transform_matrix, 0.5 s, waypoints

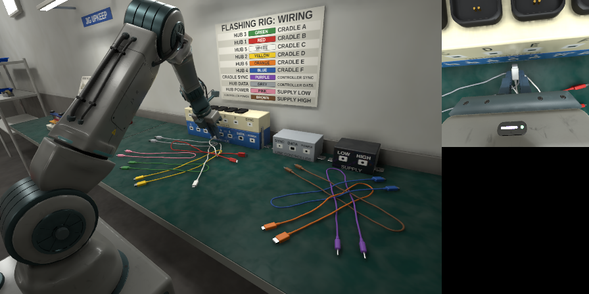R 678 199 47, 43 1 -90, 1 -100 0, 15. Base. Camera 22 -413 382, 68 61 -40, 64 -77 -9
matrix: 0.902 0.010 0.432 0.678 0.008 -1.000 0.006 0.199 0.432 -0.002 -0.902 0.047; gripper: 0.015
base: 0.000 0.000 0.000

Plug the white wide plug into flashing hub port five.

matrix: 0.902 0.010 0.432 0.699 0.008 -1.000 0.006 0.200 0.432 -0.002 -0.902 0.046; gripper: 0.000
base: 0.001 0.000 0.000
